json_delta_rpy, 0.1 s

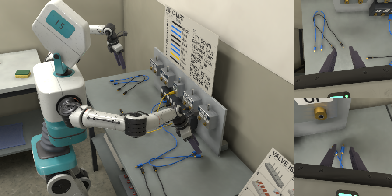R 628 -372 913, 47 -17 -87, -34 -94 -1, 47. L 479 351 1079, 27 4 -96, 14 -99 0, 45. Base. Camera -124 -1472 2010, 34 78 -52, 92 -39 1

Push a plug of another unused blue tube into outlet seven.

{"right": {"position": {"x": 0.4, "y": -0.3, "z": -1.0}, "grip": 0.16}}
